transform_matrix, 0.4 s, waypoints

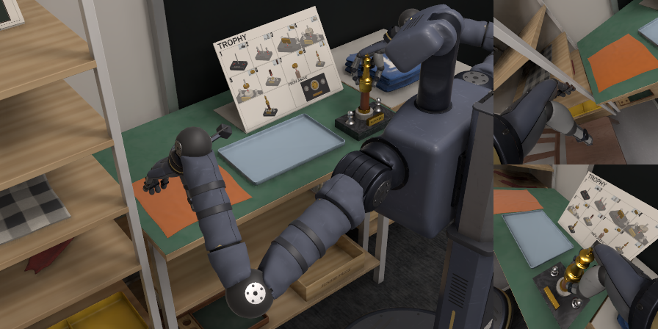R 470 -347 933, -11 31 -94, 94 34 1, 32, tips 15 22 124, 24 69 125, 5 69 125, -10 42 56, -22 42 51. L 407 454 1009, 0 0 -100, -100 0 0, 96, tips 15 12 123, 21 -106 124, 4 -106 125, -13 -107 122, -28 -104 102. Base. Camera -546 1113 1918, 59 -55 -59, -71 -70 -6
right matrix: -0.327 0.939 -0.107 0.470 0.885 0.344 0.313 -0.347 0.331 0.008 -0.944 0.933; gripper: 0.032; thumb: 0.015 0.022 0.124; index: 0.024 0.069 0.125; middle: 0.005 0.069 0.125; ring: -0.010 0.042 0.056; little: -0.022 0.042 0.051
left matrix: 0.000 -1.000 -0.001 0.407 -1.000 0.000 0.000 0.454 0.000 0.001 -1.000 1.009; gripper: 0.096; thumb: 0.015 0.012 0.123; index: 0.021 -0.106 0.124; middle: 0.004 -0.106 0.125; ring: -0.013 -0.107 0.122; little: -0.028 -0.104 0.102
base: 0.000 0.000 0.000

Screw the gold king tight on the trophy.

right matrix: 0.277 0.955 0.110 0.468 0.904 -0.297 0.308 -0.347 0.327 0.014 -0.945 0.932; gripper: 0.017; thumb: 0.018 0.056 0.112; index: 0.021 0.050 0.119; middle: 0.005 0.053 0.118; little: -0.021 0.041 0.052
left matrix: 0.000 -1.000 0.000 0.407 -1.000 0.000 0.000 0.454 0.000 0.000 -1.000 1.009
base: 0.000 0.000 -0.001
